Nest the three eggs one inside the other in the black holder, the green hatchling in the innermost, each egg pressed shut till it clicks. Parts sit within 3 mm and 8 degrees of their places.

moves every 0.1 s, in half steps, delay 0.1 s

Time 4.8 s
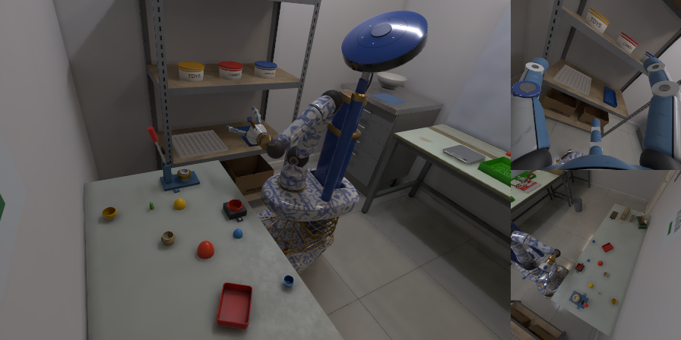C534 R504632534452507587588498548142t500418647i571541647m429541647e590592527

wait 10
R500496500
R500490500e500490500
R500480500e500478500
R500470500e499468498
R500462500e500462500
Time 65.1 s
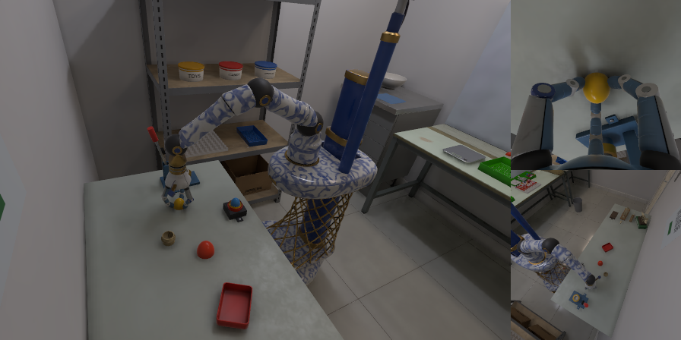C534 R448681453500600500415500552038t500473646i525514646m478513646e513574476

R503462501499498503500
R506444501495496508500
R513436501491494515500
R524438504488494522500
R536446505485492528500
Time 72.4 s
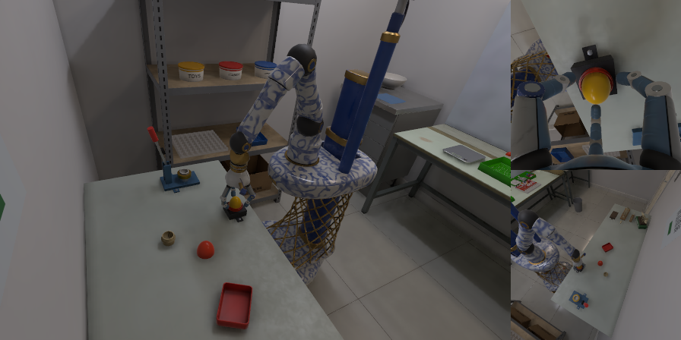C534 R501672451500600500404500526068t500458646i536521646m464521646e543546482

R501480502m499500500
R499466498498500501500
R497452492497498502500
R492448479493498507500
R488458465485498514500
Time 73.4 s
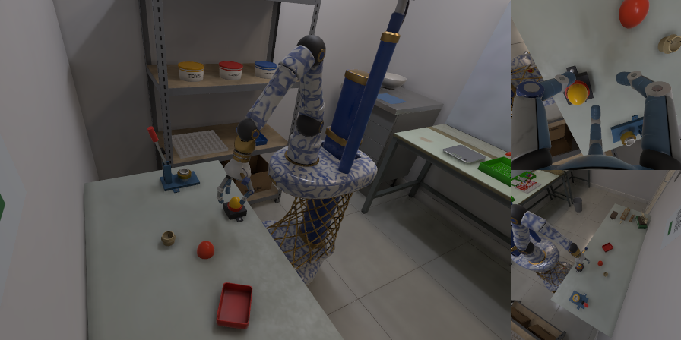C534 R496657435481596478404486523069t500458646i536521646m463521646e550540488

R465512411494492506500
R465514411502492499500
R469516418502492499500
R475516433500494500500
R480518446498496501500
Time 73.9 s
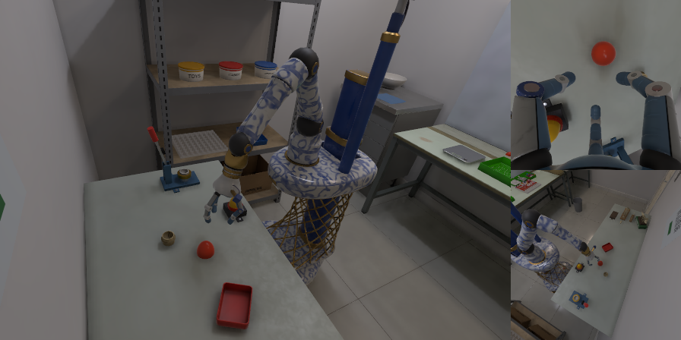C534 R487661413479594474403483517069t500458646i536521646m463521646e543551474

R485518462497496502500
R491514478
R495508489497500502500
R500504496
hold
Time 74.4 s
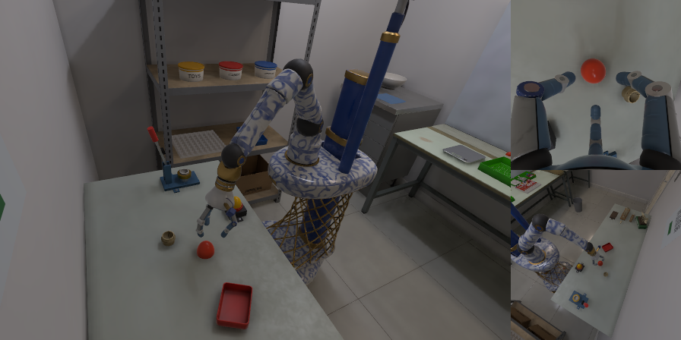C534 R484664406479594472403482515069t500458646i536521646m463521646e541555471

hold
hold
R493510493
R485524484
R487544482
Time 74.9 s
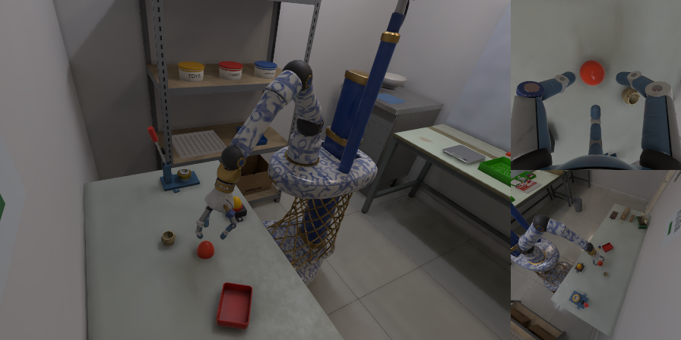C534 R483667404478593471403482515069t500458646i536521646m463521646e539557469

R491554489
R495548496
R499538498
R500526500
R500518500
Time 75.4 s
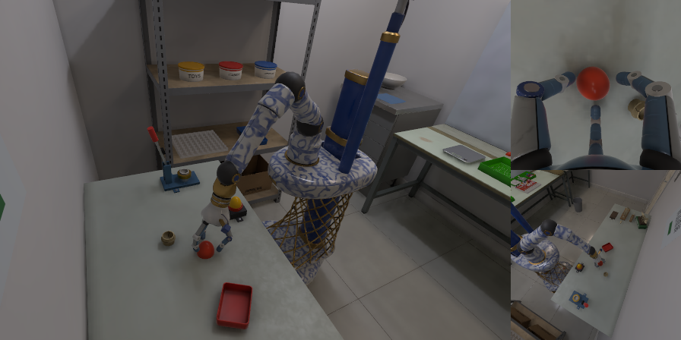C534 R481678402479593472403482515069t500458646i536521646m463521646e535564465

R500508500
hold
hold
R500500500t500504500i496498500m504498500
hold
Rt500504500m504498500
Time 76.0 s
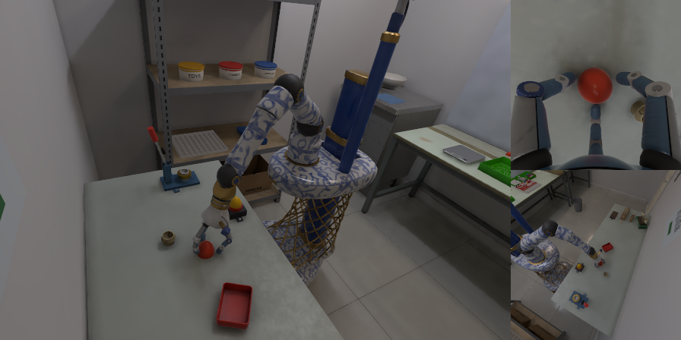C534 R481680402478593471403482515065t500460646i535520646m465520646e535565464

Rt500504500i497498500m504498500
Rt500504500i497498500m504498500
Rt500504500i497498500m504498500
Rt500504500i497498500m504498500
Rt500504500i497498500m504498500
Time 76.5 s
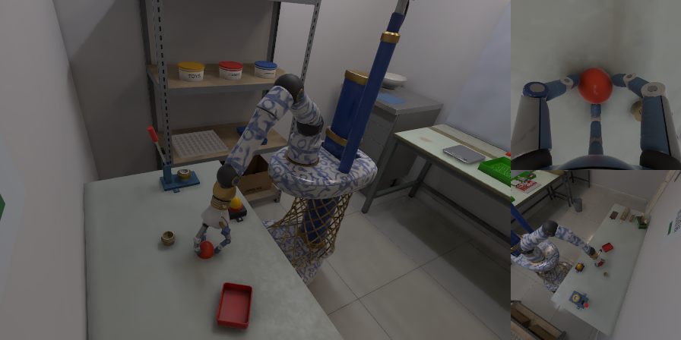C534 R481680402478593471403482515054t500465646i531518646m470517646e535565464

Rt500504500i500500501m504498500
Rt500501500m501499500
Rt500504499i493496498m506496498
Rt500508498i487492496m511493496
Rt500511497i485491495m513492495
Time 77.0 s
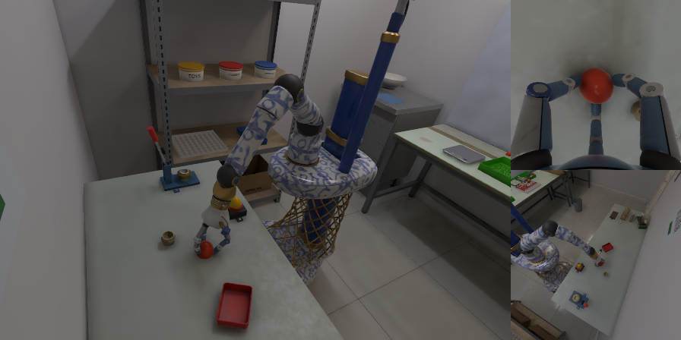C534 R481680402478593471403482515050t500468647i530517647m473516647e535565464

Ri487492495
R500492500
R500480500
R501460502t500510496i488493496
R502440506498502501500
